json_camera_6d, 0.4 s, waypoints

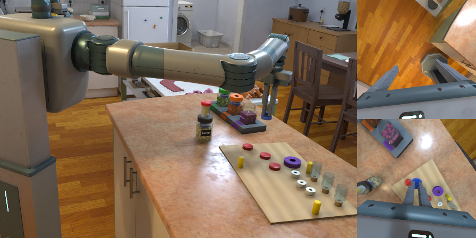R 339 -27 1435, -5 92 38, 86 24 -45, 12. L -578 -379 1768, -5 92 38, 91 20 -36, 128. Base. Camera 668, 5 -92 -39
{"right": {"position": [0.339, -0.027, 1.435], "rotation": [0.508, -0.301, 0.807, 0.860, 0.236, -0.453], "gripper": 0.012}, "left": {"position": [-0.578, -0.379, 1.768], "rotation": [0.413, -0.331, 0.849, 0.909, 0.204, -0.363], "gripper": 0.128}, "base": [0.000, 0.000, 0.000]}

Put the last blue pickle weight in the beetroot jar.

{"right": {"position": [0.315, -0.098, 1.602], "rotation": [0.103, -0.383, 0.918, 0.993, 0.089, -0.075], "gripper": 0.000}, "left": {"position": [-0.578, -0.379, 1.768], "rotation": [0.413, -0.331, 0.848, 0.909, 0.202, -0.364], "gripper": 0.128}, "base": [0.000, 0.000, 0.000]}
